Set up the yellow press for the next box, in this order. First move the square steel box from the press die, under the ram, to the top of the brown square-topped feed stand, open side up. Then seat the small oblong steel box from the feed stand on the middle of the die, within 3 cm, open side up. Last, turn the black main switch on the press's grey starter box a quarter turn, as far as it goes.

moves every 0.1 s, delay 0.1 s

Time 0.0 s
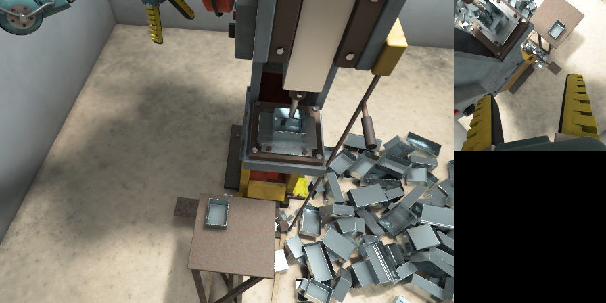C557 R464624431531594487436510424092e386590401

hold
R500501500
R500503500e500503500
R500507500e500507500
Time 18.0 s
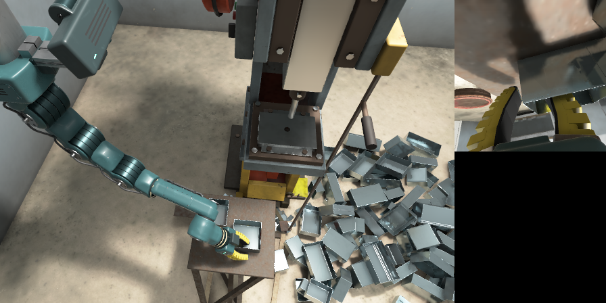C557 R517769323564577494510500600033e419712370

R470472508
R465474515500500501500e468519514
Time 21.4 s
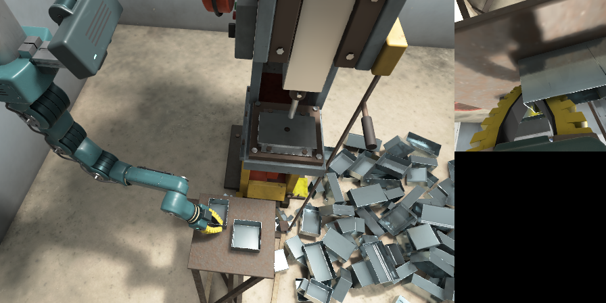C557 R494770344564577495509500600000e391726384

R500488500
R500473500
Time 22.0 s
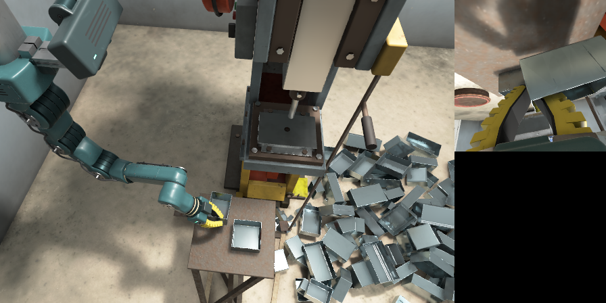C557 R494755345563577494509500600000e393724383

R531449500500500500500
R534451501
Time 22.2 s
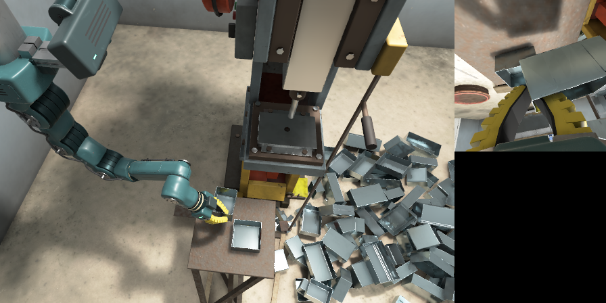C557 R500742344563577494509500600000e399721382

R535453500499501500500
R534453500
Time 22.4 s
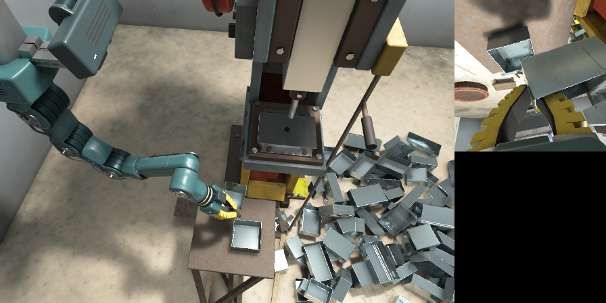C557 R508732345563577494509500600000e407717380

R534453501
R534453501
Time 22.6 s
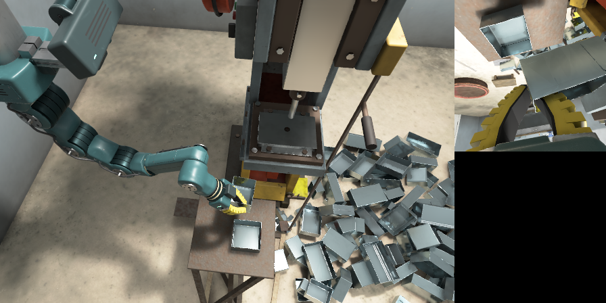C557 R515722345563577493509501600000e416711379

R535454503
R536455505
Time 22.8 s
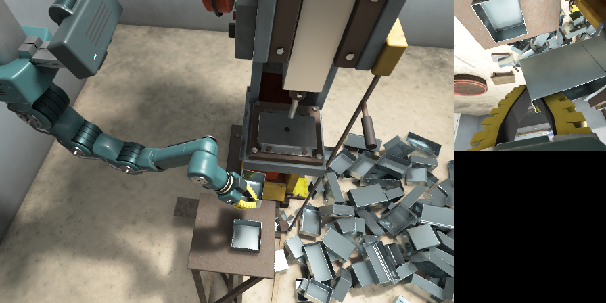C557 R522712345563577493509501600000e424704378

R536457510500501500500
R537460515
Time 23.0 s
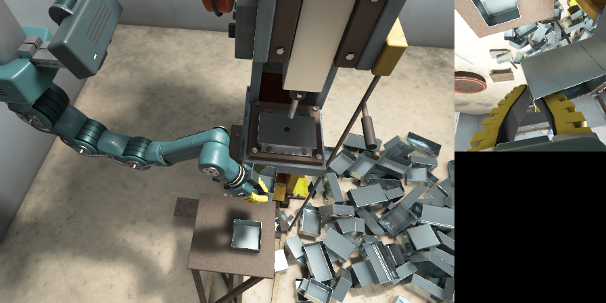C557 R528705346563577493509501600000e432696377

R537466523
R536473531
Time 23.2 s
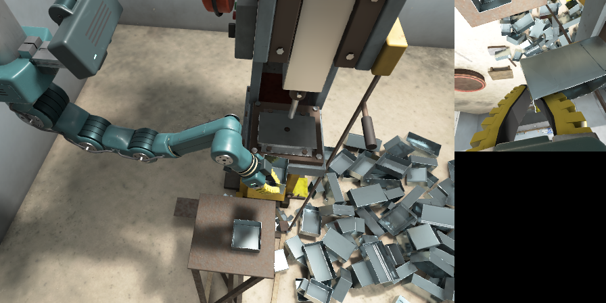C557 R536696349562578493510501599000e439686378

R529485537501501499500
R522497539
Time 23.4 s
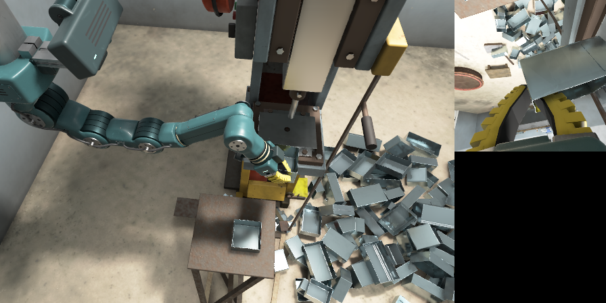C557 R545689357562578493510501599000e444677382

R514504531
R508504522
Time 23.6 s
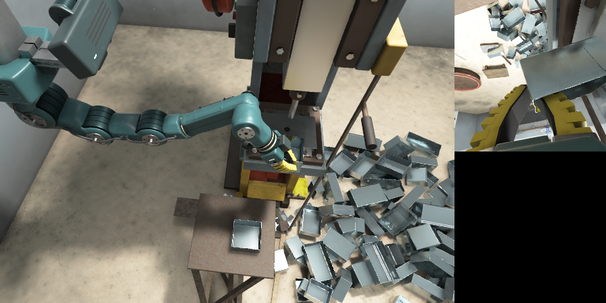C557 R549690365563578493511500599000e446674386

R504503511
hold
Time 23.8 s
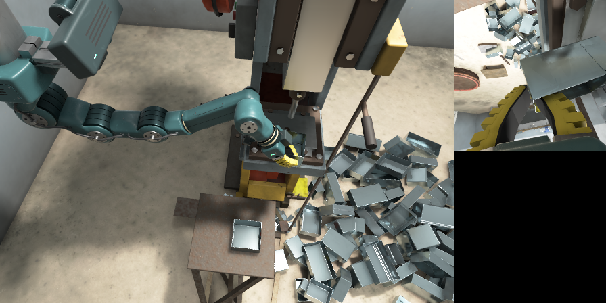C557 R551690368563578493511501599000e447673388

hold
hold
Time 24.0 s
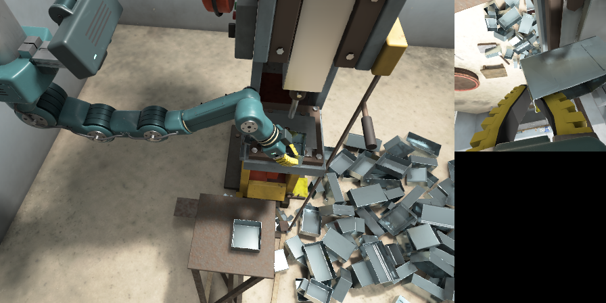C557 R551691369563577493511500599000e447673389

R500506510
R500512521
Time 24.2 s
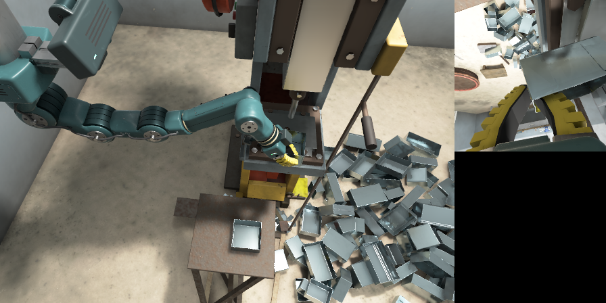C557 R551691369563577493511500599000e447673389

R500513528
R501509530
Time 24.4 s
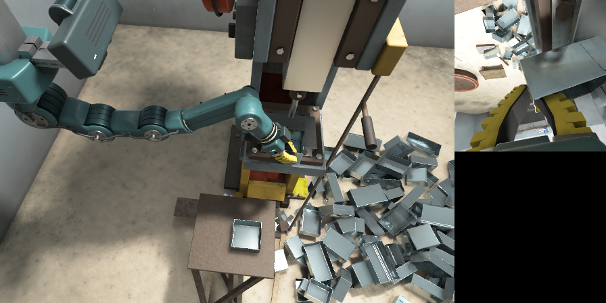C557 R551694375563577493511500599000e446675391

R503504530
R504502529
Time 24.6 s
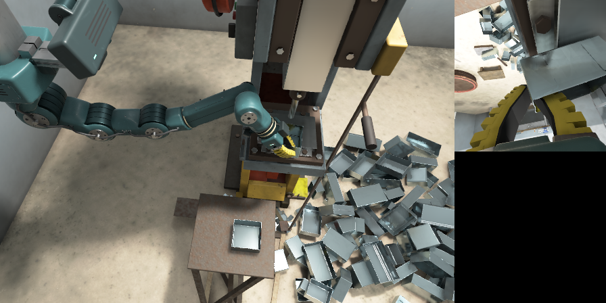C557 R551695381563577493511501599000e445676394

R504502528
R503504525
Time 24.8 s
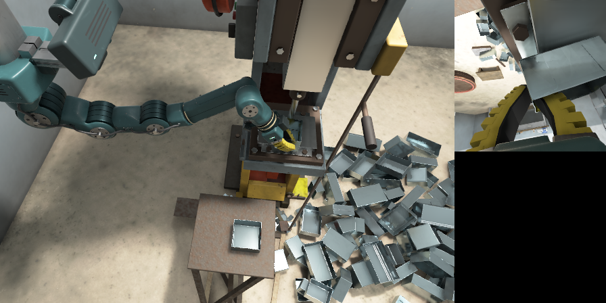C557 R552696387563577493511501599000e445676397

R502506520
R501507514
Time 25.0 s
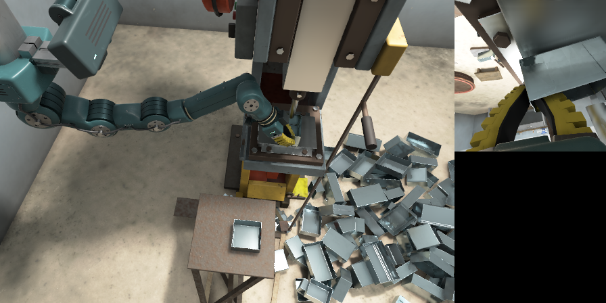C557 R553697393563577493511500599000e445675400

R501507509
R501505505501500500522
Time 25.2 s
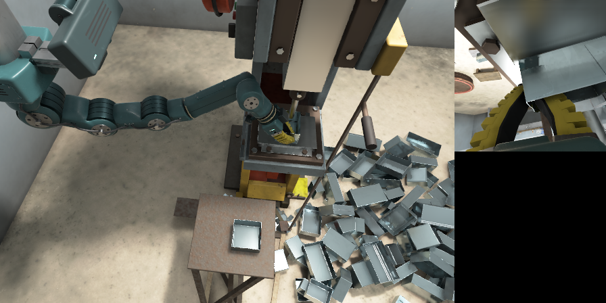C557 R553698395563577493511500599000e445676402

hold
R500500501
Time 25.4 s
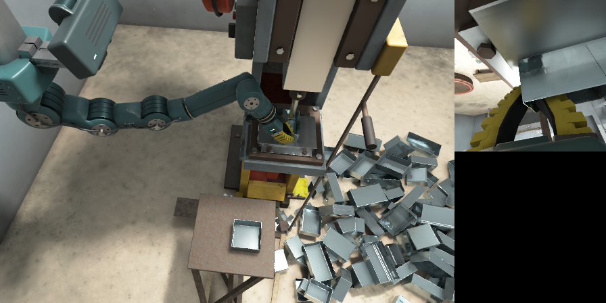C557 R553699396563577493511500599008e445676402

hold
hold
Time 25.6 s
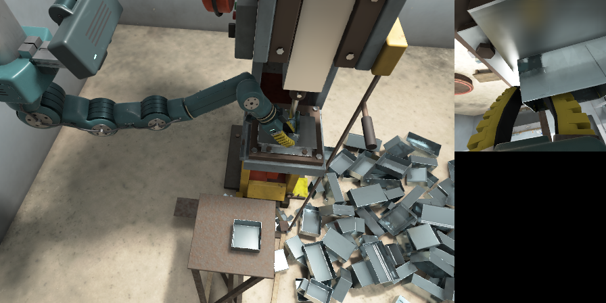C557 R553699396563577493511500599029e445676402

hold
R492491501
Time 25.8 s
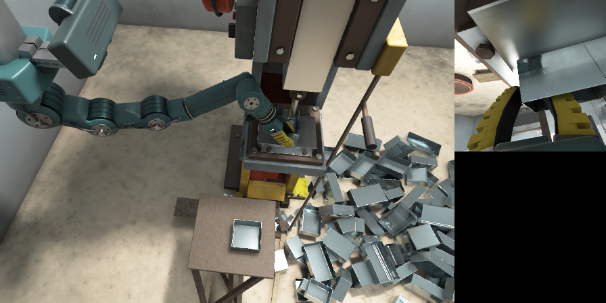C557 R553699396563577493511500599029e445676402

R484481502
R477473503
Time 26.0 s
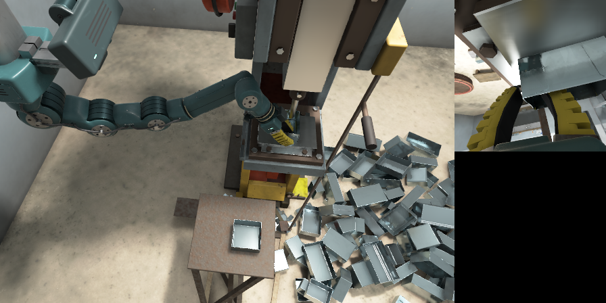C557 R552698396563577493511500599029e445677402

R473470505500499499500
R470470513500499497500
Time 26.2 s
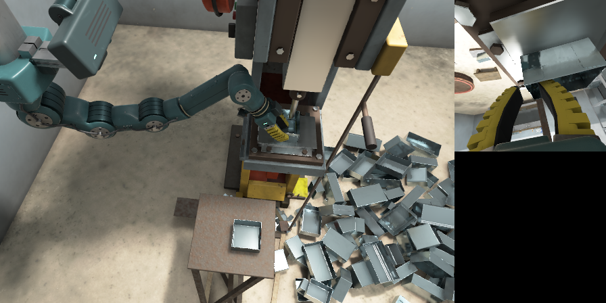C557 R546690397564577493511499599029e443679403

R466475522500498495500
R465481532500498492500
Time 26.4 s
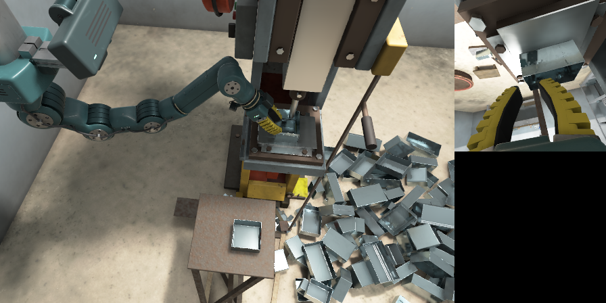C557 R541686399566575494510499599029e440682404

R465486537500497490500
R465488539500497489500
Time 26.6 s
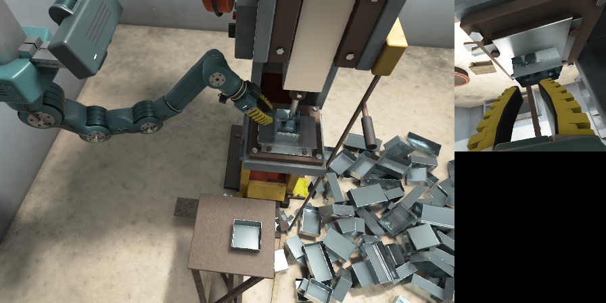C557 R531681407571570496508498600029e435687407

R466488540500497488503
R467489541500497488500
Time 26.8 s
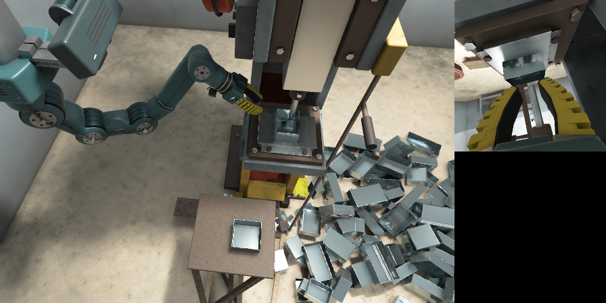C557 R524678416577563497505498600029e429693410

R467490542500497489503
R469490544500498489500
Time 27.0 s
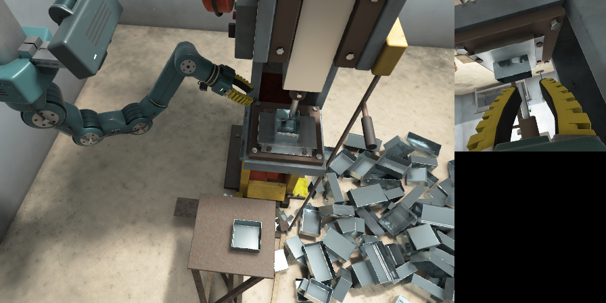C557 R517676424583556499503497600034e423698414

R472492546500498490500
R475494549500498490500
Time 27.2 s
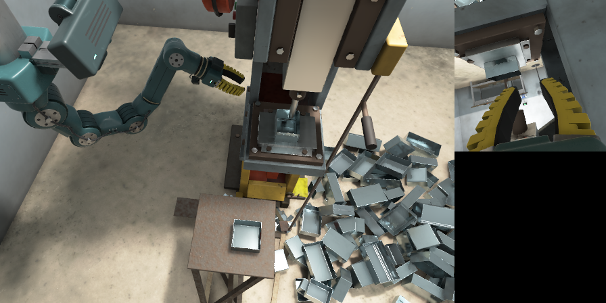C557 R510674434587550500501497600034e417701417

R476495549500498491500
R478496549500498491500
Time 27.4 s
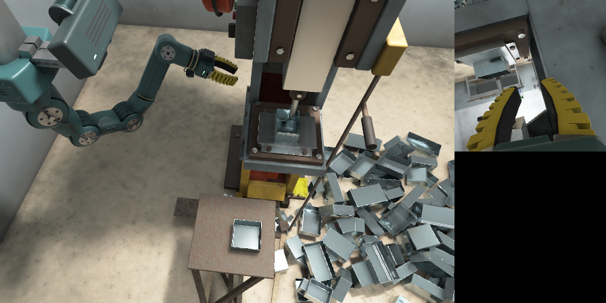C557 R505673444590544502499497600034e412703421

R480497550500498492503
R482499551500499492500
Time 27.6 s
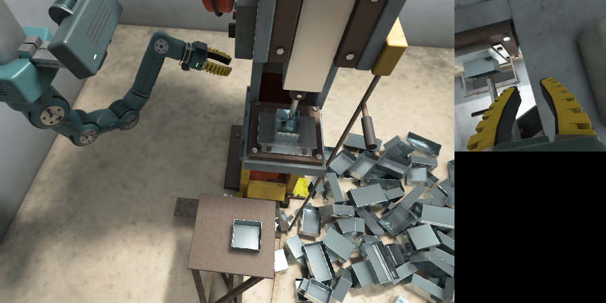C557 R500672454593538503498497600034e407705424

R483499552501499492500
R484500552501498493500
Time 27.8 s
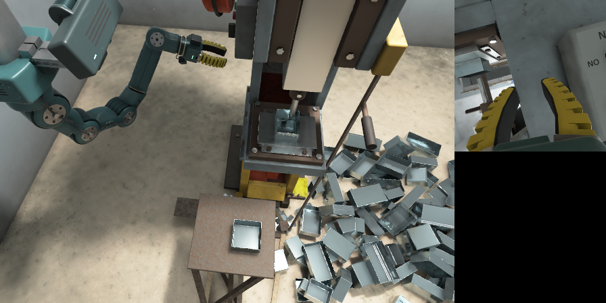C557 R497671462594534503498498600038e404705428

R484501552500498493500
R486502552500499494500
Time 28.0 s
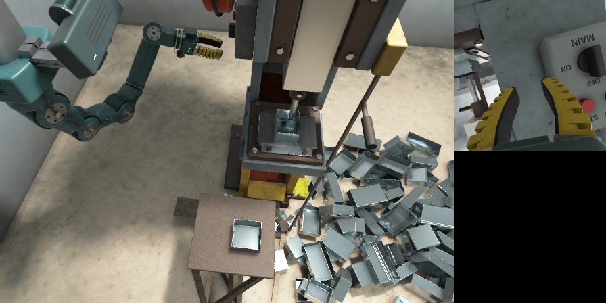C557 R493671476596528504496497600038e402705432

R487502551500499494500
R489501547500499494500
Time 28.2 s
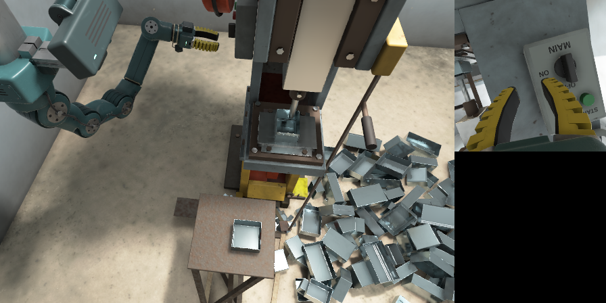C557 R490672487597524504496497600038e400703436

R491502541500498495500
R493502531
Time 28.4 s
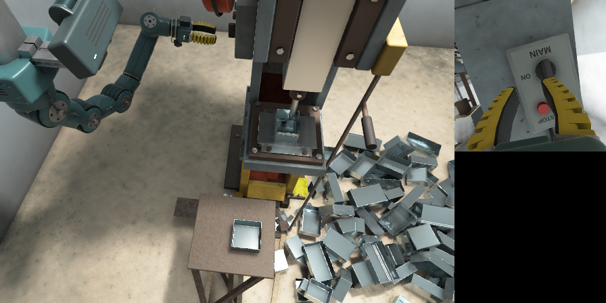C557 R487672497598519505496498600038e399701441

R495501520501499498500
R498500510
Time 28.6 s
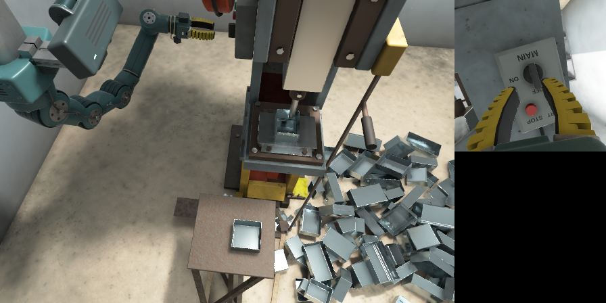C557 R486672503598518506495497600038e398699444

hold
hold
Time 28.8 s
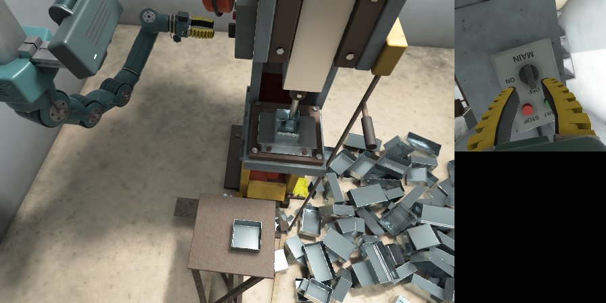C557 R485673505598517506495497600038e398698445

hold
R511502500
